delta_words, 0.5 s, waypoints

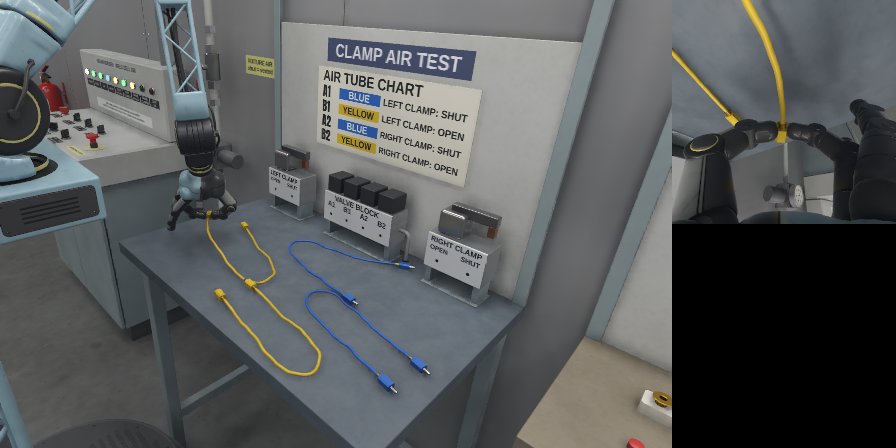R -330 516 1088, -7 92 38, -99 -2 -12, 9, tips 0 -19 157, 30 94 176, 0 13 160, -30 95 176. Camera 577, 2 43 90, 100 -5 0

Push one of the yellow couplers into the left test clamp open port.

R left 5 up 10 away 39 cw 26 tipright 1 close 9t500516491i500500500m500473482r500499500
